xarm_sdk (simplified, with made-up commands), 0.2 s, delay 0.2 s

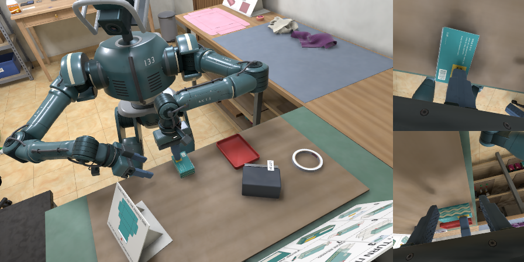R 410 -18 52, -15 65 -75, -98 -22 0, 66. L 391 91 52, 0 0 -100, 22 -98 0, 0. Base. Camera 1005 97 693, -74 9 -66, 20 98 -9
right.set_servo_cartesian([410.5, -17.6, 51.5, 180.0, 41.8, -77.2])
right.set_gripper_position(509)
left.set_servo_cartesian([390.7, 90.7, 52.1, -179.9, -0.2, 12.7])
left.set_gripper_position(0)
base.move(0.0, 0.0, 0.0)

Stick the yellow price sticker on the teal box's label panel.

right.set_servo_cartesian([410.3, -17.6, 51.7, 180.0, 41.8, -77.2])
left.set_servo_cartesian([390.8, 90.6, 46.2, -179.9, -0.2, 12.7])
base.move(-0.3, 0.1, 0.0)
